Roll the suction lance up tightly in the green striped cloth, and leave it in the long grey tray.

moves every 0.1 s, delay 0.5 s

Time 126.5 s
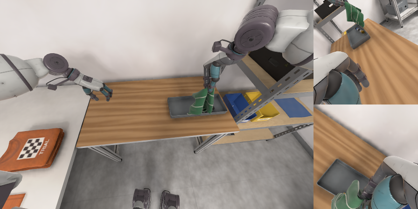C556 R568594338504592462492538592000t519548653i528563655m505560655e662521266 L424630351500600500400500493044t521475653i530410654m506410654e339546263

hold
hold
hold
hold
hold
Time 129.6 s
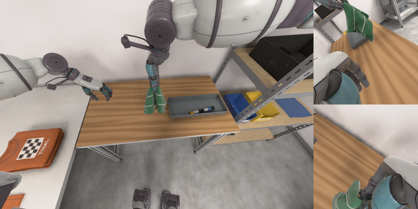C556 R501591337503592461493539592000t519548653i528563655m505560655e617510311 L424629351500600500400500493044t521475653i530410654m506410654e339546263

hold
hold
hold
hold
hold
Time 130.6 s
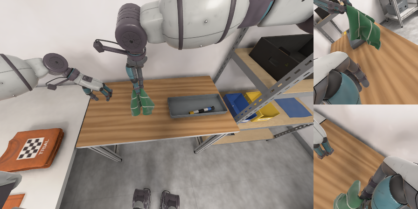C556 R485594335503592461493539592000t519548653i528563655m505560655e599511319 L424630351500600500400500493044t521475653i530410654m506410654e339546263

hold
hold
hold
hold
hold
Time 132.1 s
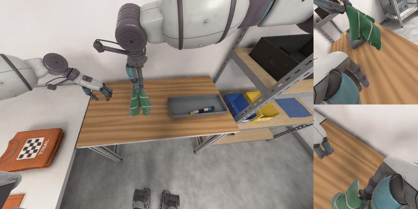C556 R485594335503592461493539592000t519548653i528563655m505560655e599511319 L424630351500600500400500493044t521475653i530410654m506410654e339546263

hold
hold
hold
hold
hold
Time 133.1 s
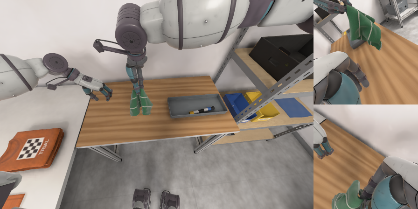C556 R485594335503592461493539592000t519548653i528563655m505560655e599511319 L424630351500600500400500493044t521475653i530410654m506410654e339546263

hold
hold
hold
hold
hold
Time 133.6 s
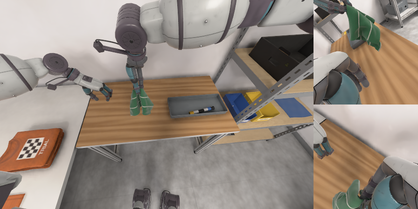C556 R485594335503592461493539592000t519548653i528563655m505560655e599511319 L424630351500600500400500493044t521475653i530410654m506410654e339546263

hold
hold
hold
hold
hold
hold
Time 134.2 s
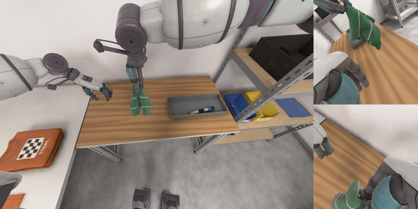C556 R485594335503592461493539592000t519548653i528563655m505560655e599511319 L424630351500600500400500493044t521475653i530410654m506410654e339546263

hold
hold
hold
hold
hold
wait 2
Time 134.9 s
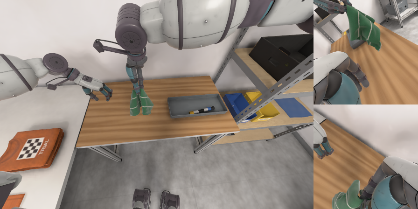C556 R485594335503592461493539592000t519548653i528563655m505560655e599511319 L424630351500600500400500493044t521475653i530410654m506410654e339546263

hold
R499508500
R499516501
R498524501
R499526502500501500500e495512504
R501528501e498511503
R505527501501501500500
R512523502502500500500
R519519503504500500500
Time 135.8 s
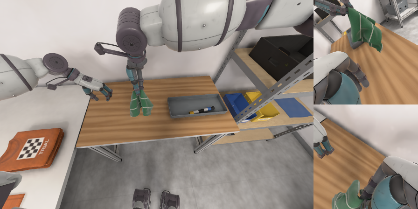C556 R484597335503592461493539592000t519548653i528563655m505560655e599513320 L424630351500600500400500493044t521475653i530410654m506410654e339546263

R523517503504500501500
R524518502504500501500
R525520502504500500500e521508492
R526522502504500500500e521508491
R527522503504500500500e522510490
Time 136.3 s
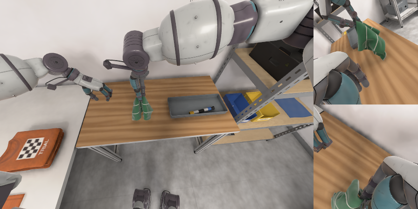C556 R486610336503592462494539592000t519548653i528563655m505560655e599520321 L424629351500600500400500493044t521475653i530410654m506410654e339546263

R527523502505500500500e522512490
R527523502505500500500e524512489
R528523502505500501500e522513488
R528523502505500500500
R526523501504500500500
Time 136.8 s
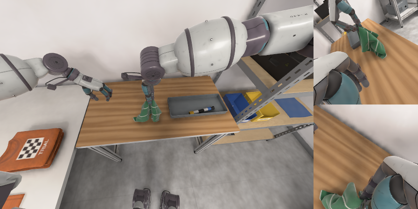C556 R498619338502595468493532595000t519548653i528563655m505560655e610524317 L424629351500600500400500493044t521475653i530410654m506410654e339546263

R522518501503500500500
R517513502503500500500
R509508500
R503503500
hold
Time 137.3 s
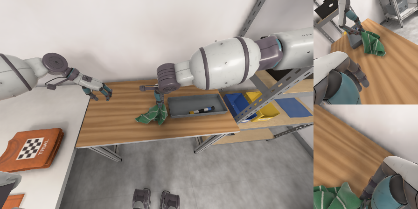C556 R512631339502597476493524597000t519548653i528563655m505560655e621530311 L424629351500600500400500493044t521475653i530410654m506410654e339546263

hold
hold
hold
L508501498500497500500t500501500i500499500m500498500
L517503496500494500500
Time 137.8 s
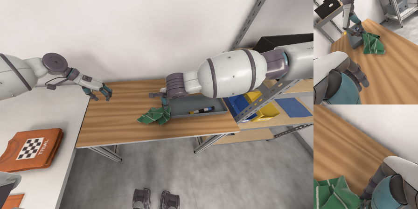C556 R519637340502598480493520598000t519548653i528563655m505560655e627534307 L424629351500600500400500493044t521475653i530410654m506410654e339546263

L530506492500490500500m500499500
L539507490500486500500
L547508487500484500500
L550508487501483500500
L552509486501483500500e507507516
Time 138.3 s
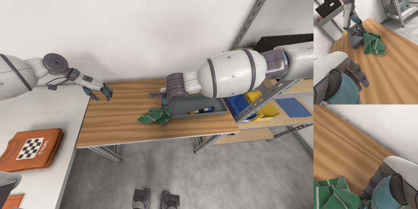C556 R519637340502598480493520598000t519548653i528563655m505560655e627534307 L426629350500600500400500490045t521475653i530409654m506409654e339546263

L552509486501482499500
L552508486501482499500
L552510486500482499500
L552509487501483499500
L550509487501483500500
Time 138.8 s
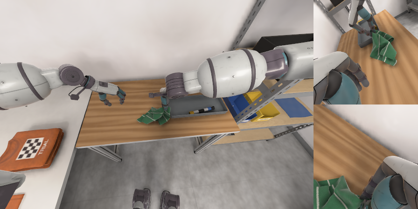C556 R519637340502598480493520598000t519548653i528563655m505560655e627534307 L447634345499600500406499465046t521476653i530409654m506408654e341549266

L541512489501486500500e522529527
L530517492501490500500e519525521
L517521496501494500500
L509523497
L503522499
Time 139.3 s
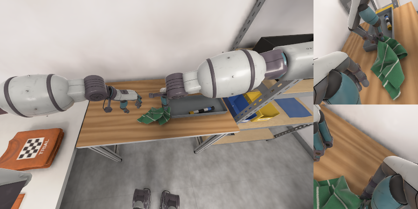C556 R519637340502598480493520598000t519548653i528563655m505560655e627535308 L473639338500600499421499438046t521476653i530409654m506408654e348558278

L501518500
L500510500
L500504500
hold
hold
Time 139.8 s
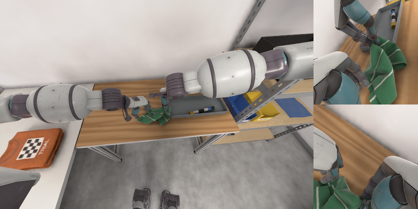C556 R519637340502598480493520598000t519548653i528563655m505560655e627534307 L484648335499600500430499429046t521476653i530409654m506408654e356570287

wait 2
L500502500500499499500
L500504500
L500505500
L500503500
hold
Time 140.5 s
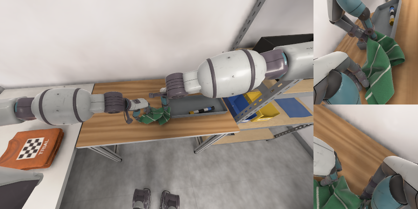C556 R519637340502598480493520598000t519548653i528563655m505560655e627534307 L484652335500600500430500429046t521476653i530409654m506408654e357573287

hold
L500502500
L500503500
Lt500496500i500503500m500503500
L501504501t500494500i500504500m500505500
L502504503i500504500m500505500
L502503503t501494500i500504500m500505500
L502503503t501494500i500504500m500505500
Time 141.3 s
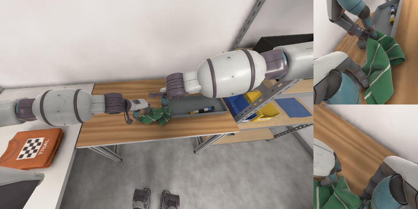C556 R519637340502598480493520598000t519548653i528563655m505560655e627535308 L484653335500600500431500428046t521476653i530409654m506408654e357573287

L502503503i500504500m500505500
L503504503t501494500i500504500m500505500
L503504503t500494500i500504500m500505500
L502503503t500493499i500504500m500505500
L502503503t501493499i500504500m500505500
L502504503t501493499i500504500m500505500
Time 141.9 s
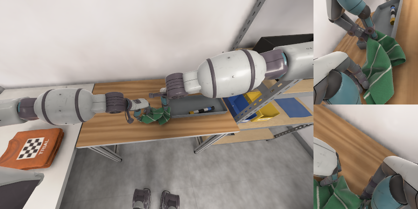C556 R519637340502598480493520598000t519548653i528563655m505560655e627535308 L485653336500600500431500428036t521471654i530415654m506416654e358574288

L502503503i500504500m500505500
L502503502t500496500i500504500m500505500
L503504503t500496500i500504500m500505500
L503504503t500496500i500504500m500505500
L502504503t500495500i500504500m500505500
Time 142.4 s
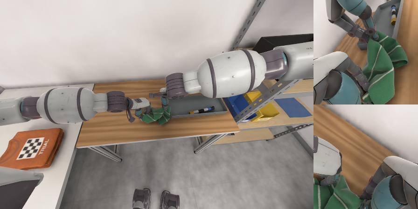C556 R519637340502598480493520598000t519548653i528563655m505560655e627535308 L486653338500600500431500428022t521465653i530421654m506423655e359575289

R500501501 L502504503t500494500i500504500m500505500
L502504503t500494500i500504501m500505500
L502504502t500493500i500504501m500505500
Lt501492500i500505500
Lt501492499i500506499
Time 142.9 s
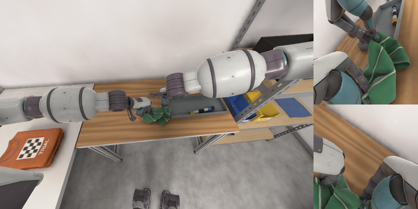C556 R519637340502598480493520598000t519548653i528563655m505560655e627535308 L487653339500600500431500428011t521461653i530428654m506431655e360575290

L500504500t501491499
L500504501t501494498i500502499m500501499
Lt501488497i500506498m500503499
Lt502483494i499510496m500504498
L500503500t503480493i499513495m500505497
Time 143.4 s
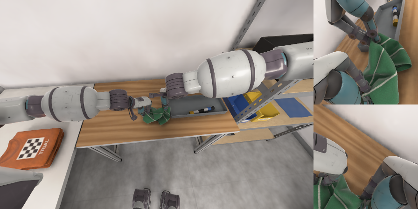C556 R519637340502598480493520598000t519548653i528563655m505560655e627535308 L488653340500600500431500428000t521456654i530434655m506439655e361576291

Lm500504498
hold
Lt503481494
hold
L499502500
L497496501
L495489502
L494482502
L493479502
L494481502
